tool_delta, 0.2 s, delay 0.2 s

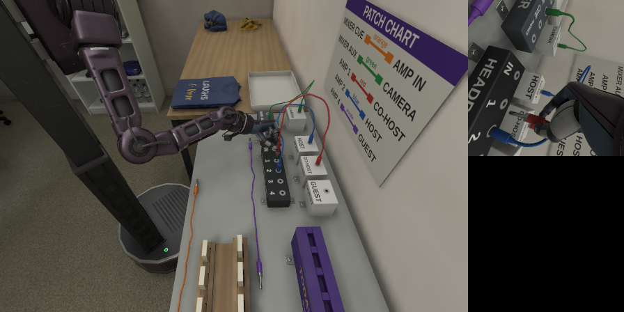R 125 508 530, 65 53 -54, 64 -1 76, 5, tips 12 24 104, 14 46 106, 5 38 53, -8 36 47, -19 35 43. Base. Camera 630, -3 72 69, 100 4 0

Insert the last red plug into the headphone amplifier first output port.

R509502505497503505495t502511497i501490496m500500500r500499501l500500500 B500500500
